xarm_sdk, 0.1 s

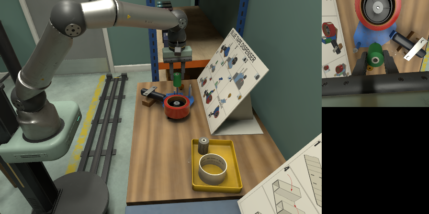R 610 108 137, 0 0 -100, -100 -4 0, 32. Base. Camera 539 -724 589, 0 81 -59, 100 -3 -5
arm.set_servo_cartesian([609.9, 108.2, 136.7, -179.8, -0.2, -87.7])
arm.set_gripper_position(248)
base.move(0.0, 0.0, 0.0)

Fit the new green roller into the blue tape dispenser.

arm.set_servo_cartesian([610.5, 115.8, 132.5, -179.7, 0.2, -89.4])
arm.set_gripper_position(171)
base.move(0.0, 0.1, 0.0)
